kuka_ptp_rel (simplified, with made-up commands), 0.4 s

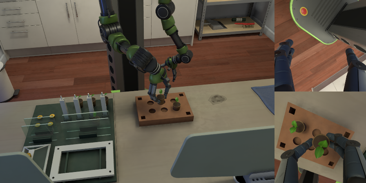R joints 4 7 94 41 -91 82, 557 -183 864, 25 0 -97, 5 -100 1, 29, tips 0 -23 145, 12 23 146, -12 23 146. L joints 34 -10 45 0 -95 0, 78 217 561, -28 -20 -94, -77 -53 34, 126, tips 0 75 145, 12 -74 147, -12 -74 147. Torso joints 682. Base. Camera 1281 -737 1640, -67 39 -63, 53 85 -3

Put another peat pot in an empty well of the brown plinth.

R: PTP_REL {A1 -0.72, A2 0.75, A3 -3.67, A4 0.10, A5 2.28, A6 -1.82}
R: GRIP(14.3)
